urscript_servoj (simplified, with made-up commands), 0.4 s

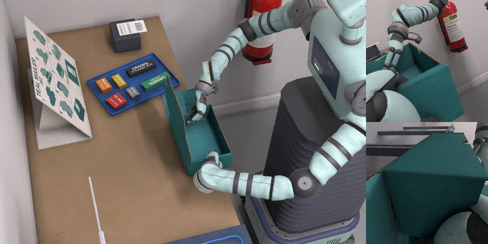R joints 30 43 -36 105 63 -38 -47, 532 -120 824, 71 8 -70, 4 99 15, 0, tips 9 35 104, 17 44 105, 3 44 106. L joints 57 33 -44 61 143 -103 -28, 479 102 824, -44 -16 -88, 3 98 -19, 5, tips 11 -32 103, 17 -51 105, 4 -50 104. Torso joints 228. Base. Camera 922 1068 2307, -19 -61 -77, -96 28 2
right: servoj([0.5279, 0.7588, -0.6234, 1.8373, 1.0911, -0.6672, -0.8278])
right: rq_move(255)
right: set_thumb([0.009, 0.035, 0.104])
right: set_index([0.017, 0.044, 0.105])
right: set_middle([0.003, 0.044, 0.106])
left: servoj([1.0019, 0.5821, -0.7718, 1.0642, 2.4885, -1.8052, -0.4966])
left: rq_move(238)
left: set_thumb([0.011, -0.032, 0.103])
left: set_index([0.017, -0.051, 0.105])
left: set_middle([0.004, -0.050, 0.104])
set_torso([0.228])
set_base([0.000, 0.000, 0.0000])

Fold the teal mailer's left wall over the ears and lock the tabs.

right: servoj([0.5205, 0.7541, -0.6326, 1.8150, 1.0885, -0.6150, -0.8858])
right: set_thumb([0.016, 0.062, 0.089])
right: set_index([0.016, 0.028, 0.096])
right: set_middle([0.004, 0.032, 0.099])
left: servoj([1.0182, 0.5366, -0.7879, 0.9552, 2.5054, -1.8418, -0.5192])
left: rq_move(255)
left: set_thumb([0.014, -0.038, 0.101])
left: set_index([0.017, -0.045, 0.103])
left: set_middle([0.004, -0.048, 0.104])
set_torso([0.226])
set_base([0.000, 0.000, -0.0002])
